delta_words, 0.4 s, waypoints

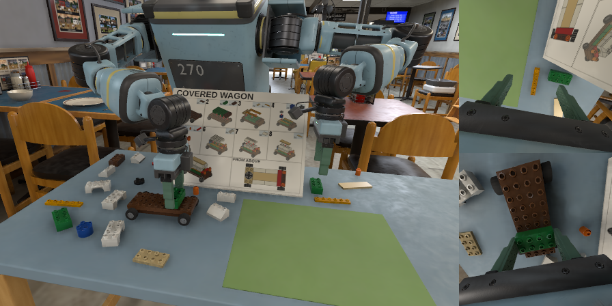R -126 349 581, 0 100 0, 14 0 99, 63. L 245 284 651, 0 100 -1, 17 1 99, 81. Base. Camera 401, 1 37 93, 100 -2 0

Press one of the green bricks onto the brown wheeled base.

R down 10 close 12 L right 0 B500500500
